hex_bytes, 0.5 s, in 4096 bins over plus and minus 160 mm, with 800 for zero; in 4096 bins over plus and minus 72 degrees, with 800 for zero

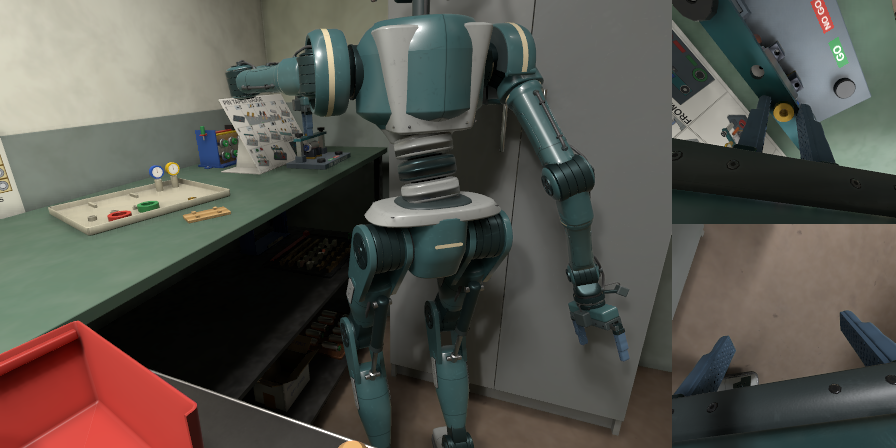R 662 687 856, 26 94 -23, 23 -29 -93, 110. L -107 161 1413, 0 100 0, 36 0 -93, 29. Base. Camera 1181, -2 34 94, 100 5 0

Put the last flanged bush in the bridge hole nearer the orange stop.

8008008008008008000007588846A77FF7FF839BD1800800800
